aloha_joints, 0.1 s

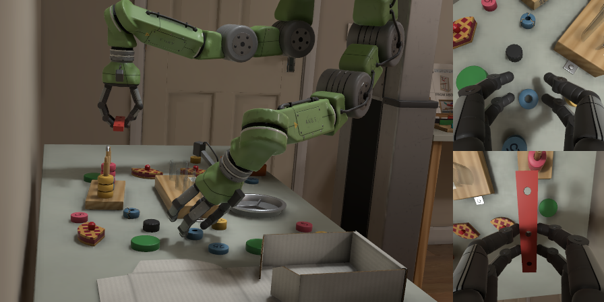R joints -7 0 71 34 48 -133 66, 553 -138 150, 0 -1 -100, 98 -17 0, 18, tips 18 -17 146, 18 17 146, -18 17 145, -18 -17 146. L joints 36 -21 61 47 73 -108 32, 476 294 34, 35 -51 -79, -82 -57 0, 43, tips 19 29 146, 18 -29 147, -18 -30 147, -18 29 147. Torso joints 709. Base. Camera 778 1387 418, -31 -93 -21, -95 30 7
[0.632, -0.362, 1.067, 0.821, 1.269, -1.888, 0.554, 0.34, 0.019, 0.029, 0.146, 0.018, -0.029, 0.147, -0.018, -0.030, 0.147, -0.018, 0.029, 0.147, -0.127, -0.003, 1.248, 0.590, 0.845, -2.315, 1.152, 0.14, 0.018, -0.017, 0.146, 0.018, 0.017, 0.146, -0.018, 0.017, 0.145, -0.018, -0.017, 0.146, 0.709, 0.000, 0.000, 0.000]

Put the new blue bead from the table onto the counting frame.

[0.633, -0.356, 1.048, 0.818, 1.258, -1.868, 0.534, 0.32, 0.019, 0.027, 0.146, 0.018, -0.026, 0.147, -0.018, -0.027, 0.147, -0.018, 0.026, 0.147, -0.127, -0.003, 1.248, 0.590, 0.846, -2.316, 1.153, 0.02, 0.018, 0.001, 0.138, 0.018, -0.007, 0.135, -0.018, -0.006, 0.135, -0.018, 0.007, 0.135, 0.709, 0.000, 0.000, 0.000]
